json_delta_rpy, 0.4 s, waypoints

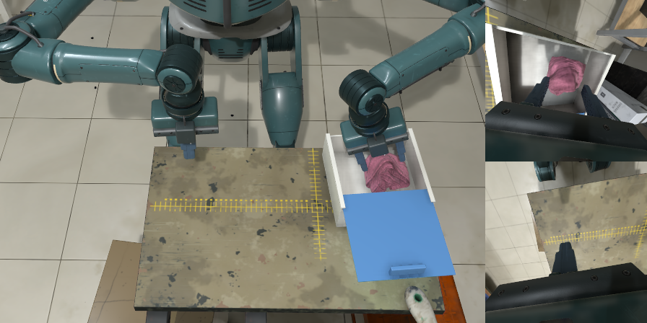R 417 -69 130, 1 -1 -100, -7 100 -1, 0. L 394 301 69, -2 34 -94, -7 94 34, 62. Base. Camera 1075 28 994, -59 0 -81, 0 100 0

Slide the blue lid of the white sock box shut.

{"right": {"position": {"x": 0.0, "y": -0.1, "z": 0.1}}, "left": {"position": {"x": 1.1, "y": -5.0, "z": 61.2}}, "base": {"forward": -0.1, "left": 0.0, "turn_left": 0.0}}
